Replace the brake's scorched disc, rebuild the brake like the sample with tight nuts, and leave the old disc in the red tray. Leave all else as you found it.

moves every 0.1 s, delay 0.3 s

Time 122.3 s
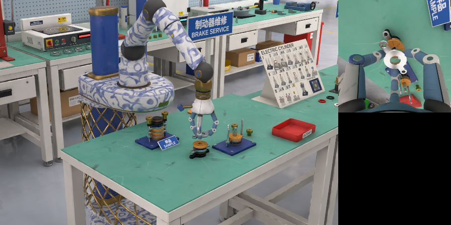C521 R533692695501600500530500595049t500469646i529516646m471517646e485576736

hold
hold
hold
R499501499
R498504497
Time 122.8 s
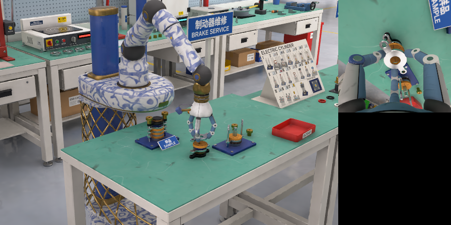C521 R532693695501600500530500595049t500469646i529516646m471517646e485577736

R498509498
R499512499
R500510500
R500506500
hold
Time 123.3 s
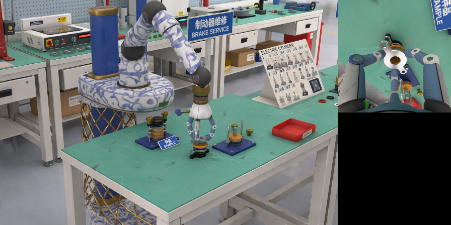C521 R531696694501600500530500595049t500469646i529516646m471517646e486579734

hold
R500499500
hold
hold
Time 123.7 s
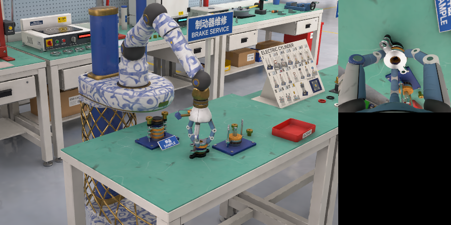C521 R532698694501600500530500595049t500469646i529516646m471517646e486580734

R500500500t500513496i478492492m522490492
Rt500508498i486495496m514494496
R500500500t500501500i498499500m503499500
Rt500499500i501500500m499500500
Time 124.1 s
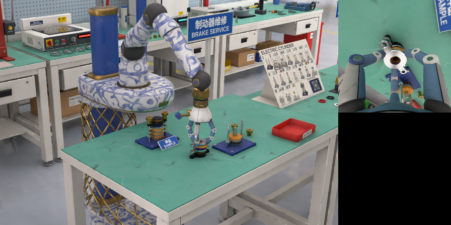C521 R532698694501600500530500595049t500469646i529516646m471517646e486580734

Rt500499500i501500500m499501500
Rt500498500i501501500m498501500
Rt500498500i501501500m498501500
Rt500492500i506504500m494504500
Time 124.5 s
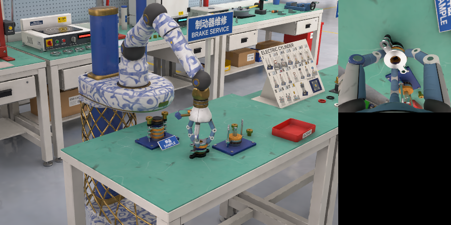C521 R532698694501600500530500595053t500467646i531517647m469517647e486580734

Rm493504499
Rt500494500m496503499
Rm499501500
R500498500
